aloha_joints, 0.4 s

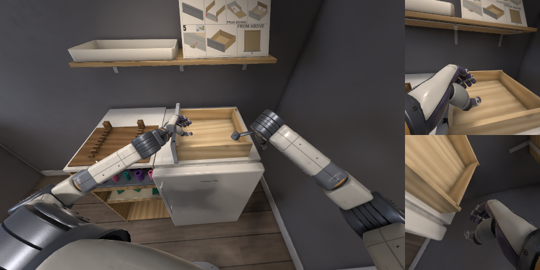R joints 63 17 -63 96 22 -97 31, 619 -59 133, 14 -40 -91, 95 32 0, 29, tips 15 25 125, 21 69 126, 4 69 125, -13 69 122, -27 71 109. L joints 3 55 -11 132 9 -50 93, 547 264 174, 62 -46 -63, -77 -51 -38, 37, tips 15 -21 125, 22 -73 125, 4 -73 126, -13 -72 122, -28 -74 110. Torso joints 708. Base. Head 22 43. Camera 127 31 575, 68 27 -68, 37 -93 0
[0.047, 0.956, -0.188, 2.297, 0.153, -0.865, 1.631, 0.38, 0.015, -0.021, 0.125, 0.022, -0.073, 0.125, 0.004, -0.073, 0.126, -0.013, -0.072, 0.122, -0.028, -0.074, 0.110, 1.104, 0.289, -1.100, 1.670, 0.380, -1.688, 0.542, 0.30, 0.015, 0.025, 0.125, 0.021, 0.069, 0.126, 0.004, 0.069, 0.125, -0.013, 0.069, 0.122, -0.027, 0.071, 0.109, 0.708, 0.000, 0.000, 0.000, 0.382, 0.749]

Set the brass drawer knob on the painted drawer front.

[-0.074, 0.798, -0.080, 2.405, -0.025, -1.073, 1.814, 0.39, 0.015, -0.021, 0.125, 0.021, -0.073, 0.125, 0.004, -0.073, 0.126, -0.012, -0.072, 0.122, -0.027, -0.075, 0.110, 1.105, 0.289, -1.099, 1.670, 0.381, -1.690, 0.541, 0.30, 0.015, 0.025, 0.125, 0.021, 0.069, 0.126, 0.004, 0.069, 0.125, -0.012, 0.069, 0.122, -0.027, 0.071, 0.109, 0.707, 0.000, 0.000, 0.000, 0.381, 0.749]
